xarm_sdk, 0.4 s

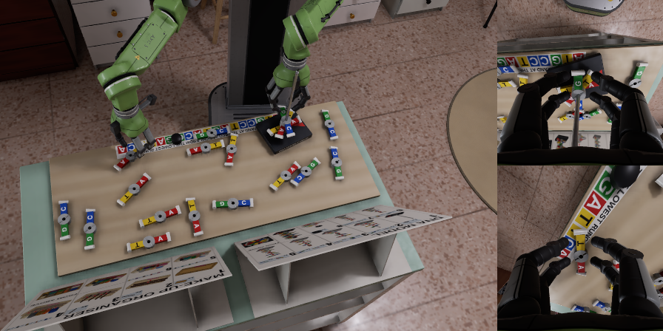R 510 -429 51, 3 -3 -100, 68 73 0, 32, tips 18 -24 146, 18 24 146, -18 24 147, -18 -24 147. L 421 -9 103, 9 -2 -100, -13 99 -3, 31, tips 19 23 146, 18 -23 146, -18 -24 147, -18 24 146. Base. Camera 1161 -223 1063, -49 9 -87, 7 100 6
right.set_servo_cartesian([510.5, -429.2, 51.3, -179.9, 2.4, 137.2])
right.set_gripper_position(218)
right.move_thumb(18.1, -24.0, 146.1)
right.move_index(18.4, 24.3, 146.2)
right.move_middle(-18.4, 24.4, 146.6)
right.move_ring(-18.4, -24.1, 147.0)
left.set_servo_cartesian([420.5, -8.7, 102.9, -178.1, 5.0, -172.6])
left.set_gripper_position(207)
left.move_thumb(18.7, 23.5, 145.9)
left.move_index(18.4, -23.3, 146.0)
left.move_middle(-18.4, -23.9, 146.5)
left.move_ring(-18.4, 24.0, 146.3)
base.move(0.0, 0.0, 0.0)

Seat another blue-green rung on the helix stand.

right.set_servo_cartesian([509.8, -428.8, 52.0, -180.0, 2.4, 137.2])
right.set_gripper_position(219)
right.move_thumb(18.0, -24.1, 146.1)
right.move_index(18.4, 24.3, 146.1)
right.move_middle(-18.4, 24.3, 146.7)
right.move_ring(-18.4, -24.2, 146.9)
left.set_servo_cartesian([420.6, 62.5, 122.9, -178.9, 4.1, -195.0])
left.set_gripper_position(210)
left.move_thumb(18.8, 23.6, 145.9)
left.move_index(18.4, -23.6, 146.1)
left.move_middle(-18.4, -23.2, 146.5)
left.move_ring(-18.4, 23.3, 146.3)
base.move(0.1, -0.1, 0.0)
